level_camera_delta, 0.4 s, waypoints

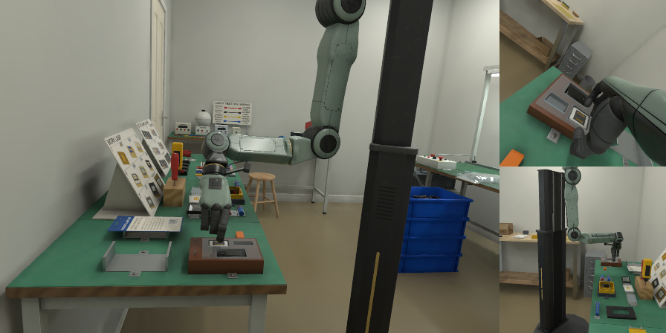R -59 360 851, 0 100 -4, 12 -4 -99, 33, tips 21 21 132, 21 93 133, 8 52 90, -14 49 80. Base. Camera 410, 1 19 98, 100 -6 0

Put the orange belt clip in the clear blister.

R527492574501498500501t501499500i500500500m500500500r500500500 B500500500
